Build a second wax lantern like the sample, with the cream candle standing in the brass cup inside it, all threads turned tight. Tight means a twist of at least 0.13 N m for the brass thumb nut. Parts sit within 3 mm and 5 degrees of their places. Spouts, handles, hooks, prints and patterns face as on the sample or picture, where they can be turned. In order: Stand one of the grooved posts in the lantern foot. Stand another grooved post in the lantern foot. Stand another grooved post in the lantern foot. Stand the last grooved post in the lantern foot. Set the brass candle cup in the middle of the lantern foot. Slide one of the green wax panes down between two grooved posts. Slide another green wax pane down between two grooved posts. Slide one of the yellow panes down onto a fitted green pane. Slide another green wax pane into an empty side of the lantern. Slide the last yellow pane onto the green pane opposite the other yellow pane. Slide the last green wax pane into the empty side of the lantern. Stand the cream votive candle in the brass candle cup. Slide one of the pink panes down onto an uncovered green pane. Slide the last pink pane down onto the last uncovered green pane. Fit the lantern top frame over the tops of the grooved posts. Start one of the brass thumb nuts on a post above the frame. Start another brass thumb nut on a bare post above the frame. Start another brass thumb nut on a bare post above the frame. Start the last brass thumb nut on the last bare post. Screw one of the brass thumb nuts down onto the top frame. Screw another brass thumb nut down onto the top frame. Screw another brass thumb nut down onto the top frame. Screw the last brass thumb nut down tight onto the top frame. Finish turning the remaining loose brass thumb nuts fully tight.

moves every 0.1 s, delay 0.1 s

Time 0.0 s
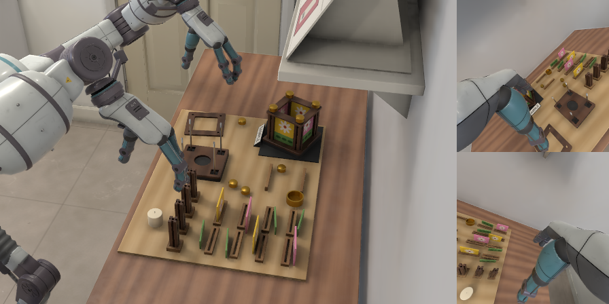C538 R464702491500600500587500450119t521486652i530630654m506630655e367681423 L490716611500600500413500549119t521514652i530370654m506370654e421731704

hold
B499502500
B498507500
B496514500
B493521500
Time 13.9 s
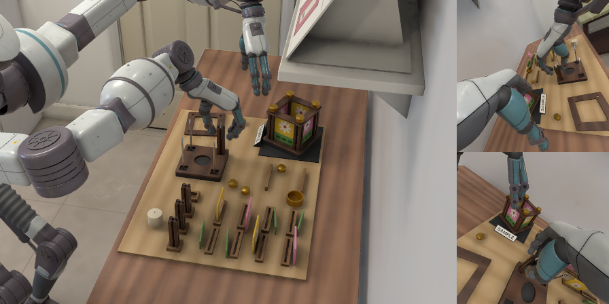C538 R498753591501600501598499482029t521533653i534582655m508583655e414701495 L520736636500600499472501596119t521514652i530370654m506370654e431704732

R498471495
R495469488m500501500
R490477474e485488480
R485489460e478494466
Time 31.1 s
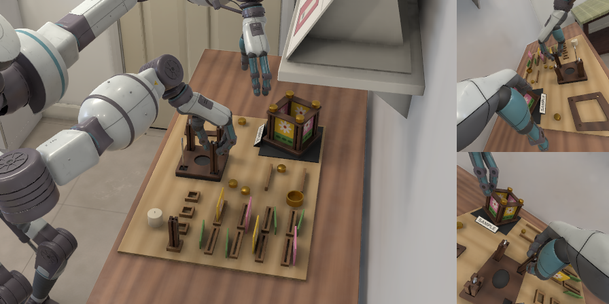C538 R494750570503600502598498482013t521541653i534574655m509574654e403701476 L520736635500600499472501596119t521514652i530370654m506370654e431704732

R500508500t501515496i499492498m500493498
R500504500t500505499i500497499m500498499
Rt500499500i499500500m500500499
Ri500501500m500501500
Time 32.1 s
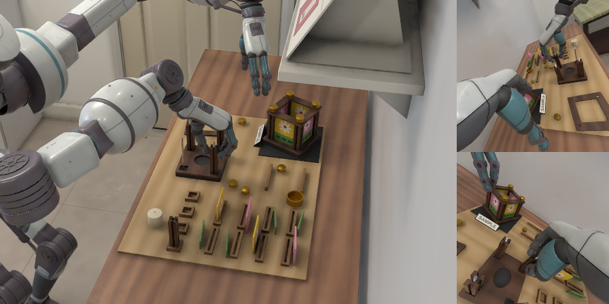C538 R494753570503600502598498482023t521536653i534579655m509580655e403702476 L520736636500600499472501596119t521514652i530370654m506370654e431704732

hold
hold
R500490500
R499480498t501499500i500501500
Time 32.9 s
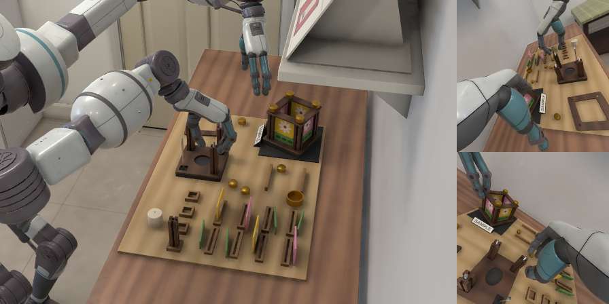C538 R491743564503600502598497482031t522532653i534584655m509584655e399698473 L520736636500600499472501596119t521514652i530370654m506370654e431704732

R482503448e466507463
R482504448e465509465
R482503449e464510467
R483503450499500501500e462509468
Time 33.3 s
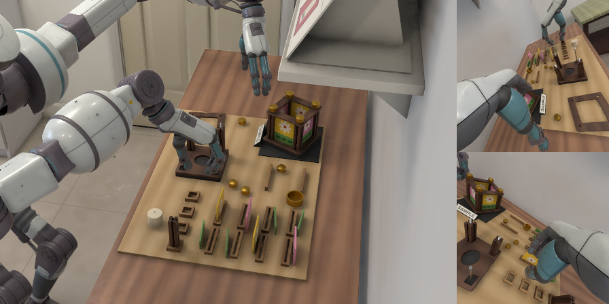C538 R484745541502600502598498482032t522532653i534584655m509584655e385701457 L520736635500600499472501596119t521514652i530370654m506370654e431704732

R483503449e462509471
R482504449e461509473
R483504450500500501500e462510476
R484503453e463508479
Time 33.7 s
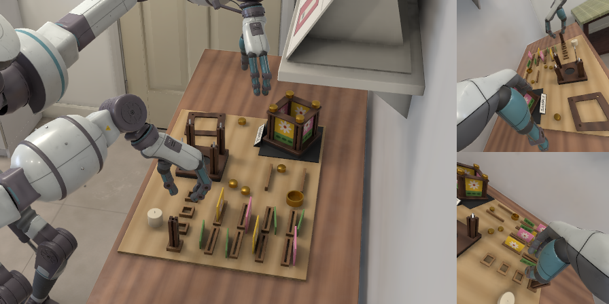C538 R476746520502600501598498483032t522532653i534584655m509584655e368705444 L520736636500600499472501596119t521514652i530370654m506370654e431704732

R488503464500500501500
R492501477
R496501489
hold
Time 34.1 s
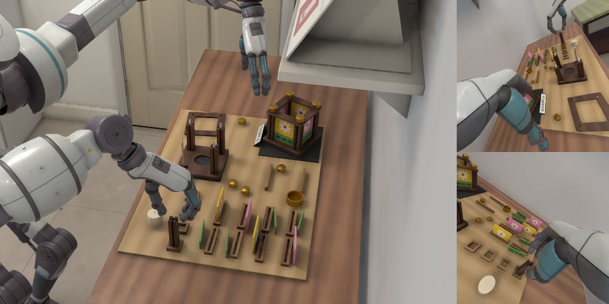C538 R471747506501600502598499483032t522532653i534584655m509584655e356708437 L520736635500600499472501596119t521514652i530370654m506370654e431704732

hold
hold
R501506500500501501500
R501512500
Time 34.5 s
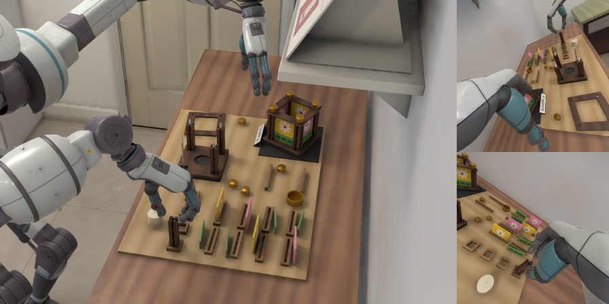C538 R471747506501600501598499483032t522532653i534584655m509584655e355708437 L520736636500600499472501596119t521514652i530370654m506370654e431704732

R501514501
R500513501
R500513500
R500512500
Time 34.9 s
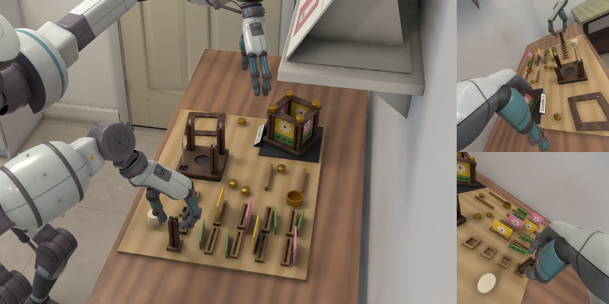C538 R471753506500600501598500482032t522532653i534584655m509584655e356711437 L520736636500600499472501596119t521514652i530370654m506370654e431704732

R500507500
hold
hold
Rt500504500i500495500m500496500
Rt500505500i500494500m500495500
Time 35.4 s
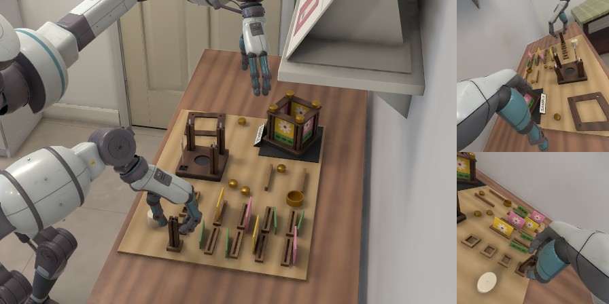C538 R472755506500600501598500482032t522532653i534584655m509584655e356713437 L520736636500600499472501596119t521514652i530370654m506370654e431704732

Rt500505500i500493500m500495500
Rt500505500i500493500m500495500
Rt500504500i500493500m500495500
Rt500504500i499494500m500495500
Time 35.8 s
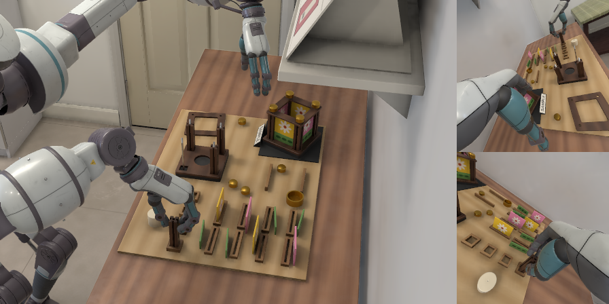C538 R472755506500600501598500482018t522538653i534575655m509577655e356713437 L520736636500600499472501596119t521514652i530370654m506370654e431704732

Rt500499500i499499499m500494500
Rt500506499i499496499m500498499
Rt501514496i499492497m500496497
Rt502522493i498489496m500494496
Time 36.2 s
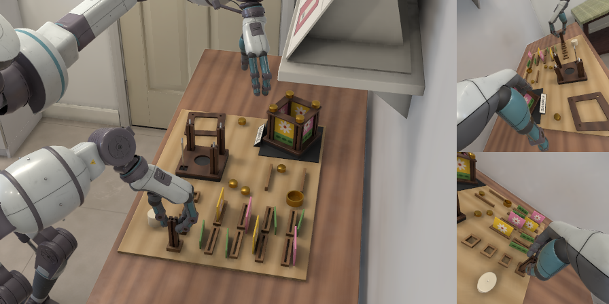C538 R471755506500600501598500482016t522538654i534573655m509574655e356713437 L520736636500600499472501596119t521514652i530370654m506370654e431704732

Rt502522493i498489496m499492496
hold
Rt502520494i498488496
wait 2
R500493500e500492502
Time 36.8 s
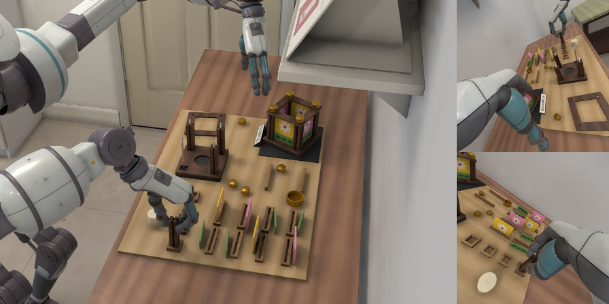C538 R471755506500600501598500482013t521540653i534573655m508574654e356713437 L520736636500600499472501596119t521514652i530370654m506370654e431704732

R500485501
R500477509
R500473519500501500500
R501474533
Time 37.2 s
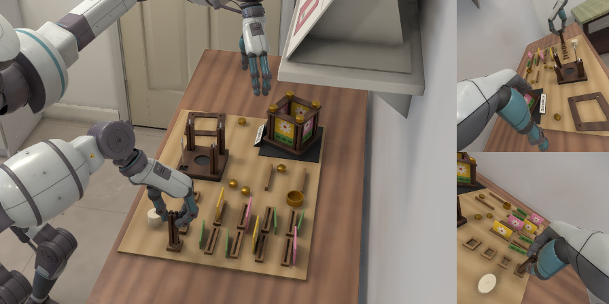C538 R471750507500600502598500482013t521540653i534573655m508574654e357709438 L520736635500600499472501596119t521514652i530370654m506370654e431704732

R502478542e524478517
R502480547
R501480547
R500481547
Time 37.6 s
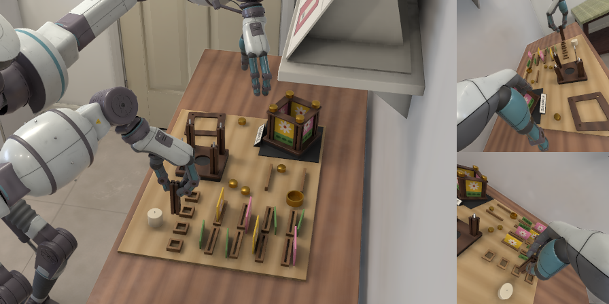C538 R472740524500600501598500481013t521540653i534573655m508574654e366701444 L520736636500600499472501596119t521514652i530370654m506370654e431704732

R501480546e527480525
R501480546500501500500e526478527
R501480546e525477529
R501480547e524478530
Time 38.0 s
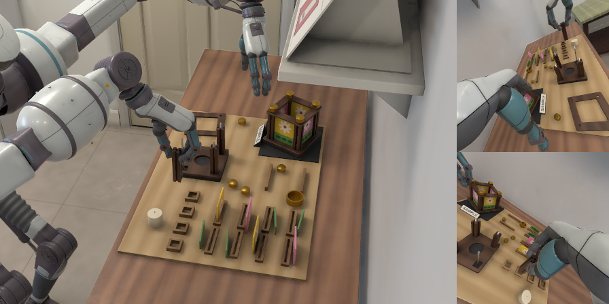C538 R472731543500600501598500480013t521540653i534573655m508574654e378692455 L520736635500600499472501596119t521514652i530370654m506370654e432704732

R501480547e523479531
R501481546
R501483544
R501495534
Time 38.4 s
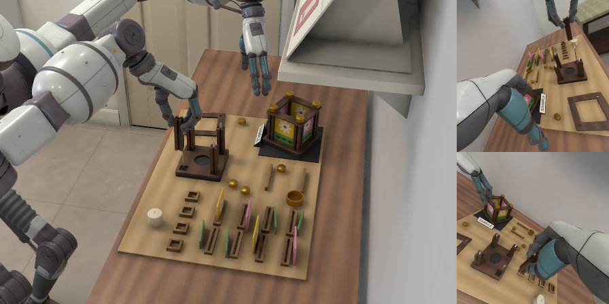C538 R473722564500600501598500480013t521540653i534573655m508574654e388683469 L520736636500600499472501596119t521514652i530370654m506370654e431704732

R500507522500500499500
R500509509
hold
hold
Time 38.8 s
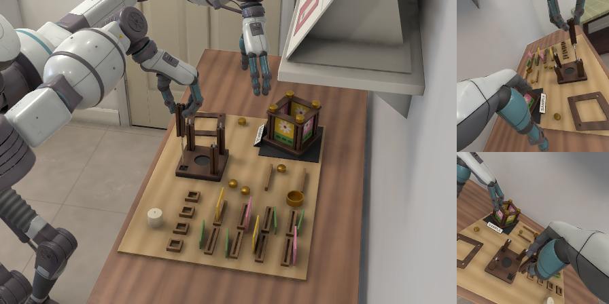C538 R473723574501600501598500480013t521540653i534573655m508574654e394682476 L520736636500600499472501596119t521514652i530370654m506370654e431704732

hold
R500504501502500500500
R500508501503500499500
R500510500e499503497
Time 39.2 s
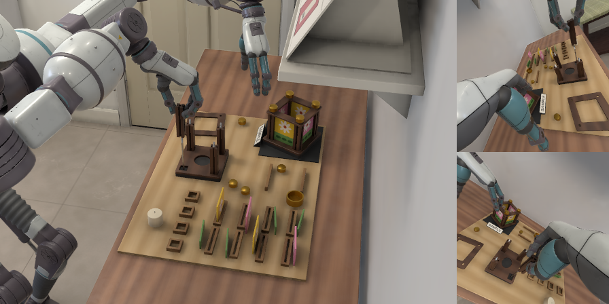C538 R473723575501600502598500480013t521540653i534573655m508574654e394683476 L520736636500600499472501596119t521514652i530370654m506370654e431704732

R500511500
R500517500
R500527500
R500532500
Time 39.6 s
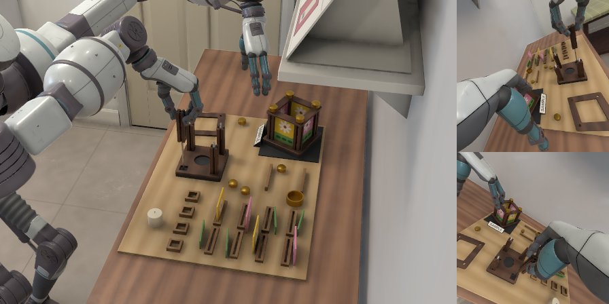C538 R473729575502600504598499480013t521540653i534573655m508574654e394685474 L520736636500600499472501596119t521514652i530370654m506370654e431704732

R500532500e505514498
R500531500e504512498
R499531500e504513498
R499526501
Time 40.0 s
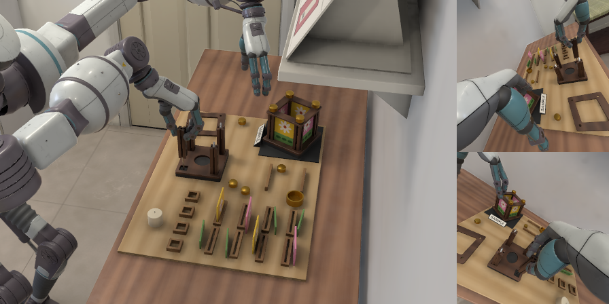C538 R473742574502600503598499480013t521540653i534573655m508574654e396691473 L520736635500600499472501596119t521514652i530370654m506370654e431704732

R500519500
R500513500
R500510500t501515495i498491497m500494498
Rt500505499i499497499m500498499
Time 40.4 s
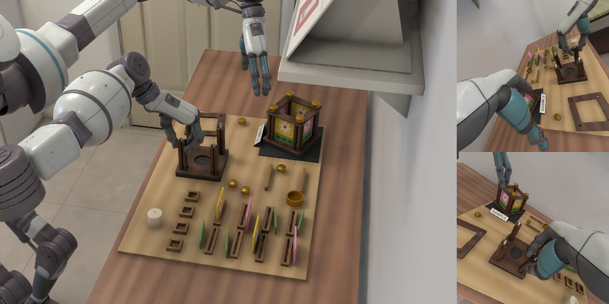C538 R473752575502600504598499480013t521540653i534573655m508574654e398696472 L520736635500600499472501596119t521514652i530370654m506370654e431704732

Rt500499500i500501500m500501500
hold
Ri500501500m500501500
Rt500499500m500501500
Rt500497500i500503500m500503500
R500501500t500493500i500508499m500507500
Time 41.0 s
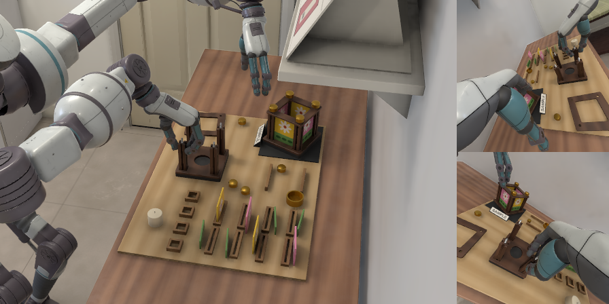C538 R473753575502600504598499480018t521538653i534575655m508576654e398697472 L520736636500600499472501596119t521514652i530370654m506370654e431704732

Rt500495500
Rt500499500i500504500m500503500
hold
hold
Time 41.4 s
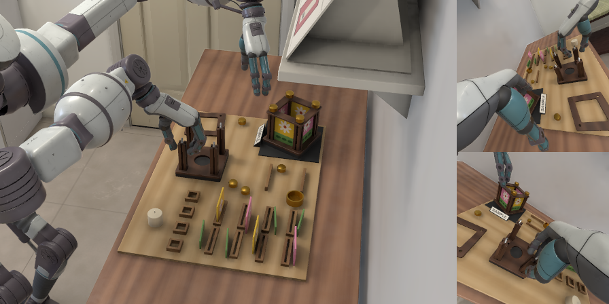C538 R473753575502600504598499480029t521533653i534583655m508583654e398697472 L520736636500600499472501596119t521514652i530370654m506370654e431704732

R500490500m501500500
R501479500
R504468498e495483503
R511464496t500499500i499501500m500501500e496482505
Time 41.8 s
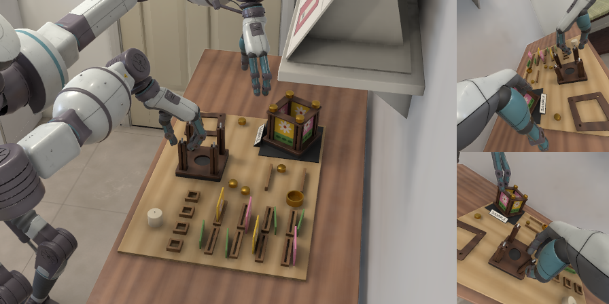C538 R473747574502600504598499480029t521534653i534582655m509582654e397695472 L520736635500600499472501596119t521514652i530370654m506370654e431704732

R526474490499500501500t500495500i499504500m500504500e501491506
R540489484t500492500i500508500m500508500e506502506
R549503481t500490500i500510500m500510500e509509506
R551509480t500490500i500511500m500511500e510512506
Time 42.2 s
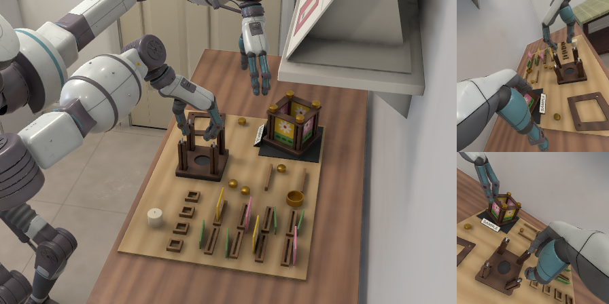C538 R486738570500600503598500480041t521527654i534588655m509589654e398691475 L520736636500600499472501596119t521514652i530370654m506370654e431704732

R550512480t500492500e512514508
R548512480e513515509
R549512480e513515510
R550512481e515514514
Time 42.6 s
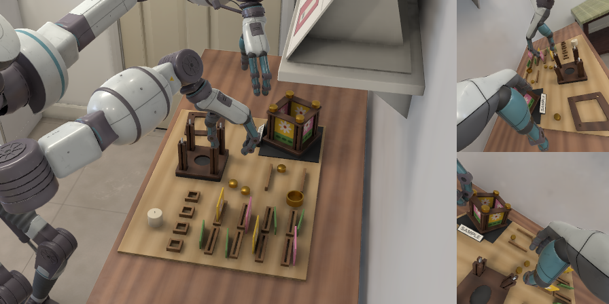C538 R507742561500600503598501480059t521519654i533597655m509598654e403697478 L520736636500600499472501596119t521514652i530370654m506370654e431704732

R550514480499501499500e515514516
R549513481e515513518
R549512481e516515520
R548514481e518517523
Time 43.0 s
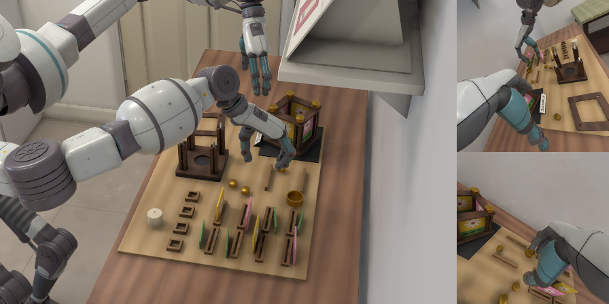C538 R528748553499600502598501479059t521518654i533598655m509598654e410702486 L520736636500600499472501596119t521514652i530370654m506370654e431704732

R543523483e517520522
R536533486499500499500e514523519
R523535491e509521511
R510531496e505516503
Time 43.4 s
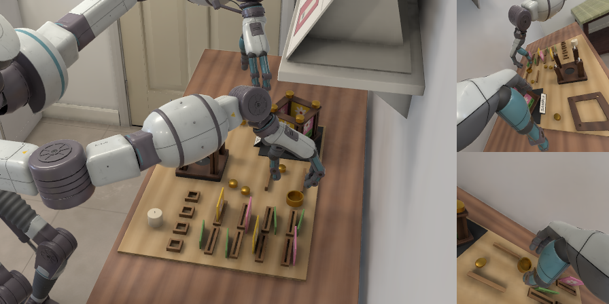C538 R545758546499600502598502479059t521518654i533598655m509598654e417711496 L520736636500600499472501596119t521514652i530370654m506370654e431704732

R502518499
hold
hold
R500501500
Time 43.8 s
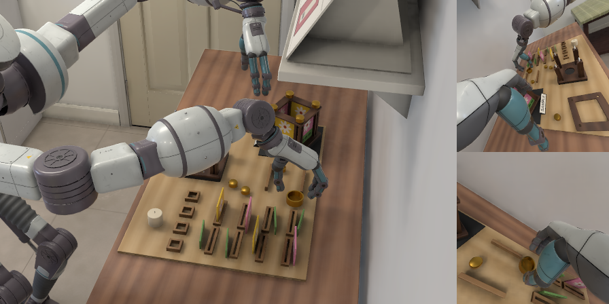C538 R546764546500600502598500479059t521518654i533598655m509598654e418715496 L520736635500600499472501596119t521514652i530370654m506370654e431704732

hold
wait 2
R500500500
hold
hold
